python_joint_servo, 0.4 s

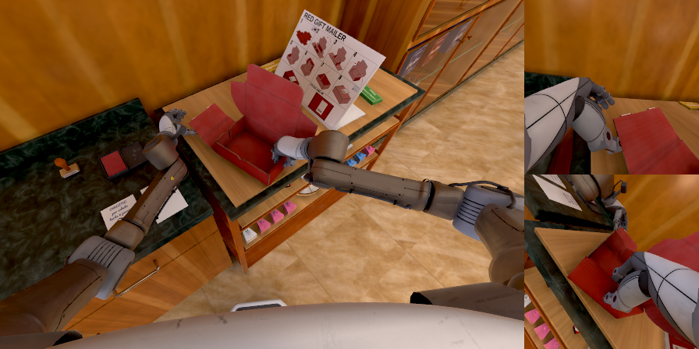R joints 30 45 -60 108 24 -41 20, 599 -123 61, 23 1 -97, 61 78 15, 3, tips 17 41 134, 26 60 136, 5 60 134, -12 60 131. L joints 26 16 -24 62 -34 -19 115, 807 202 75, 61 -50 -62, -76 -60 -26, 70, tips 12 -8 134, 25 -94 136, 7 -94 135, -11 -94 131. Torso joints 914. Base. Head -6 56. Camera 121 -7 712, 55 -5 -83, -10 -100 0
right.servo_j([0.531, 0.782, -1.054, 1.888, 0.418, -0.715, 0.345])
right.gripper.move(0.003)
right.move_thumb(0.017, 0.041, 0.134)
right.move_index(0.026, 0.060, 0.136)
right.move_middle(0.005, 0.060, 0.134)
right.move_ring(-0.012, 0.060, 0.131)
left.servo_j([0.448, 0.278, -0.420, 1.078, -0.585, -0.334, 2.008])
left.gripper.move(0.070)
left.move_thumb(0.012, -0.008, 0.134)
left.move_index(0.025, -0.094, 0.136)
left.move_middle(0.007, -0.094, 0.135)
left.move_ring(-0.011, -0.094, 0.131)
torso.move(0.914)
base.move(0.000, 0.000, 0.000)
head.move(-0.097, 0.979)

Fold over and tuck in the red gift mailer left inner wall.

right.servo_j([0.526, 0.769, -1.062, 1.856, 0.416, -0.700, 0.337])
right.gripper.move(0.000)
right.move_thumb(0.023, 0.085, 0.109)
right.move_index(0.020, 0.033, 0.122)
right.move_middle(0.006, 0.049, 0.130)
right.move_ring(-0.012, 0.055, 0.129)
left.servo_j([0.509, 0.372, -0.625, 1.370, -0.177, -0.812, 1.934])
left.gripper.move(0.069)
left.move_thumb(0.011, -0.009, 0.133)
left.move_ring(-0.011, -0.095, 0.131)
